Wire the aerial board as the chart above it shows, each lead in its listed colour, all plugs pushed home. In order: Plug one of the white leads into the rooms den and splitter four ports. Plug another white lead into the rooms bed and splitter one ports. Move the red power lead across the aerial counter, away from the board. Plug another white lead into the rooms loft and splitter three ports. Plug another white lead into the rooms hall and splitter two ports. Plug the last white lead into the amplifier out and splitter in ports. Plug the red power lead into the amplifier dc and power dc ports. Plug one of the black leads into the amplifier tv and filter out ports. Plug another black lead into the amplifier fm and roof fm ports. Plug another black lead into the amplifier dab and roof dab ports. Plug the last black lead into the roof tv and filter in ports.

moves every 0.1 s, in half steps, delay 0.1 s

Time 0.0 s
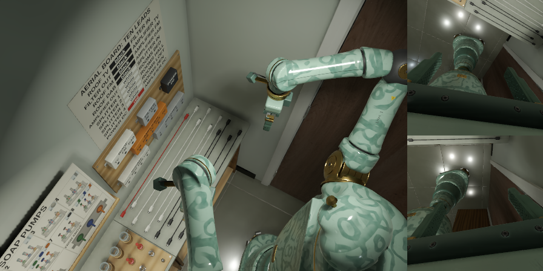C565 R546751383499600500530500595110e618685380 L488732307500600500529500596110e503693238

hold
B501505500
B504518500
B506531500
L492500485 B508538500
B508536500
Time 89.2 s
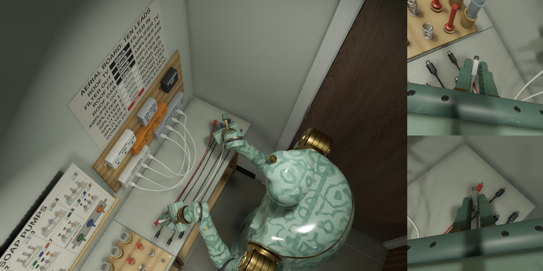C565 R508863430474570567587487547014e573873377 L447862324427568503477471593014e515873277

R481462506503488494500 L504436588518528504500e467484551
R476466507502488496500 L505438589517530502500e468482553
R474468508502486496500 L508438590515530503500e471478554
R475472509502484499500 L512440590515530503500e472476553
R475476512498480501500 L515442591513530502500e473472554
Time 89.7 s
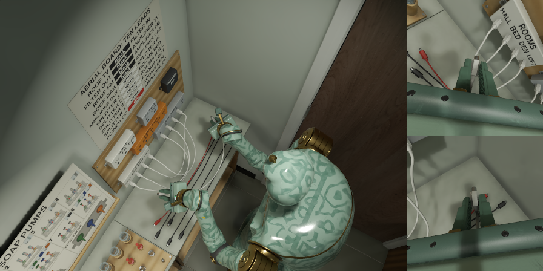C565 R502853432468570564580482558014e564869380 L448845349431564534503456590014e506867292

R471480514497476502500 L519444590509530500500e475468558
R469486515496474505500 L525444589507532501500
R469490515494474506500 L530446589504532500500
R470494517492472507500 L530450589503530501500
R470496517492474509500e501494538 L527456588503528501500e474458543
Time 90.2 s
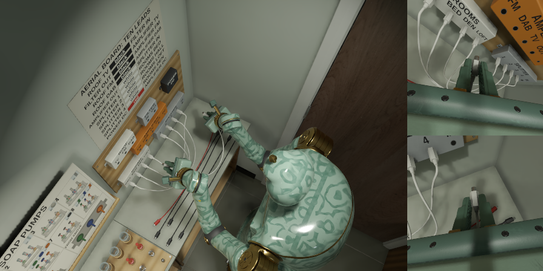C565 R493850436451571551563488577014e560867388 L455830374444562555529452583014e502857309

R470498517492478509500e503494537 L524462587502526499500e455454526
R470500517492482507500e500492532 L518478580502518499500e457458518
R470504517494486506500 L510490575502512499500
R470506517496490505500 L506500575502508499500
R472508516495494503500 L503506574502506499500
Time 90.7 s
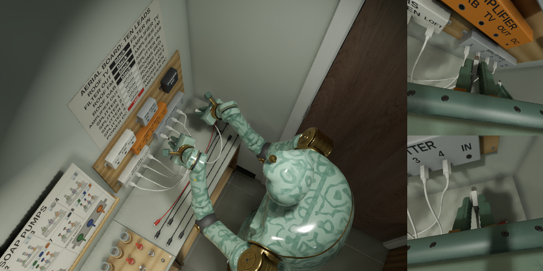C565 R484851441440571538551497586014e560865397 L459825397454562564541451577014e493846316

R477506513 L501506562e477470508
R484504509497498502500 L500504544503502501500e469472499
L498504522e482486496
R500498500 Le494496497
hold
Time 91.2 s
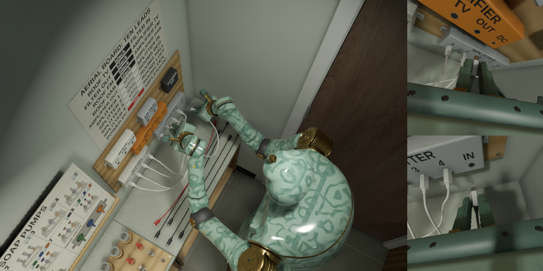C565 R480852444438571534549500587014e559863399 L459826408455561566543450575014e489840318

hold
L502500499
hold
hold
L502500499
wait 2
L502498499
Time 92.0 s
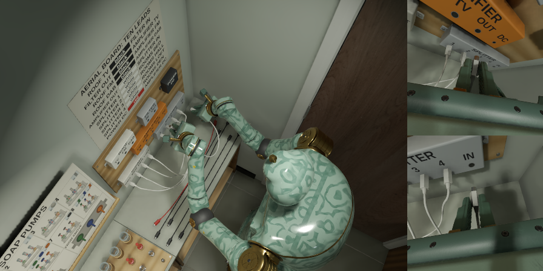C565 R480852444438571534549500587014e559863399 L459826408455561566542450575014e489840318

hold
R496496505500498500500 L494496501499500498500
R488490511500494500500 L479494503498500497500
R482488517500492500500 L468494504497502495500
R480490518500494500500 L466494505
R481492515500496500500 L472496507499500498500
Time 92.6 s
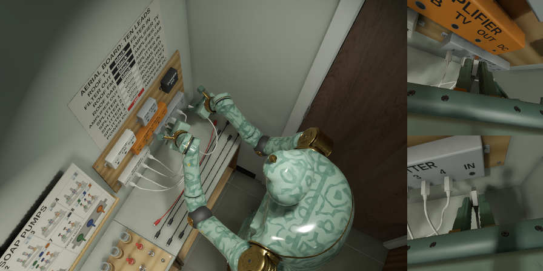C565 R477850447437571531545500589014e557860403 L453826409458563565541450576014e486836319

R482496513 L475496509
R481498511 L480496509
R483498510 L483498507
R486498508 L486500508
R488500507502500499500 L486500508
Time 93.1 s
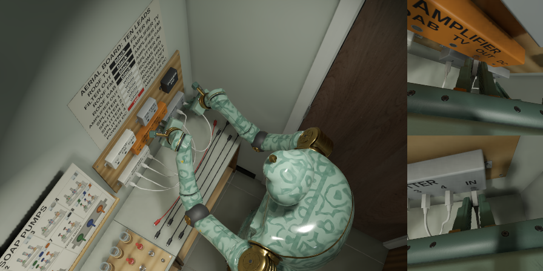C565 R472850450437571531544500590014e554858406 L448825411458564564541450576014e485833319

R484500509 L484500509
R479502512 L481500511
R479502512 L481502511
L484502509
hold
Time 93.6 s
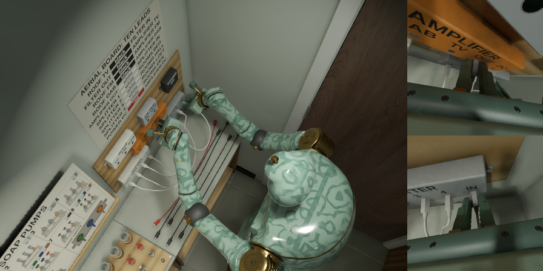C565 R471850451438572531544499590014e553856407 L446825412459564564541450576014e484831320

hold
R493500504501500502500 L497500502500500500500
R498500501 L503498498
R498498501 L505498497
R498498501
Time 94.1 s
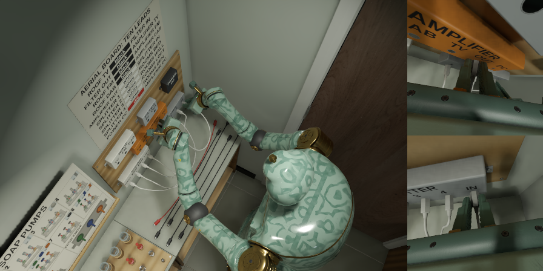C565 R471850451438572531544499590014e552856406 L446825412459564564541450576014e484832320

R498498501500500500500
R498498501500500500514 L503498498500500500514
hold
hold
hold
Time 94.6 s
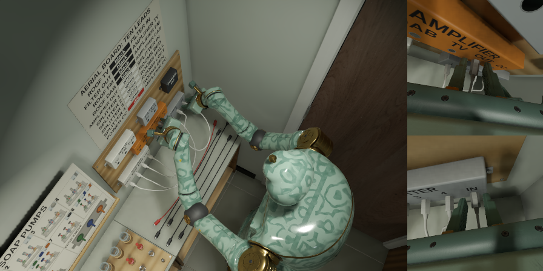C565 R470849451438573531544500590028e552856406 L447825412458564564541450576028e484832320

R505496497 L504498495
R516486491 L513488486
R530474483 L522478474
R542468476501502502500 L528472461e502514492
R547470473501506502481 L530472451503498501481e502520487
